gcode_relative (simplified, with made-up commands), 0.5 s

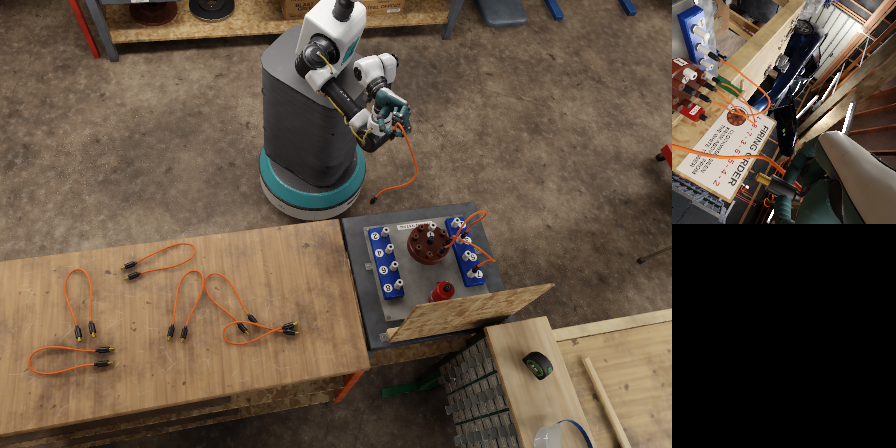R 485 -397 1233, 42 -90 -15, 91 42 0, 2, tips 18 35 105, 19 59 107, 7 45 62, -10 43 56, -22 42 51. Base. Camera 737 -1282 2387, -18 42 -89, 83 55 10

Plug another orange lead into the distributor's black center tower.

G91 G1 X-0.5 Y0.0 Z0.2 A0.0 B0.0 C0.0 S0.0
